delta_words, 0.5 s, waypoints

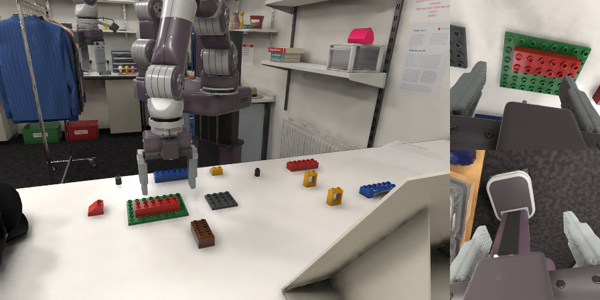R -450 94 1047, 0 100 0, -77 0 64, 94. L -117 301 589, 0 100 0, -94 0 -34, 94. Base. Camera 364, 1 34 94, 100 -3 0

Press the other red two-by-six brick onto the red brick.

R right 1 away 1 tipaway 0 L right 166 up 5 away 120 tipaway 0 B500500500
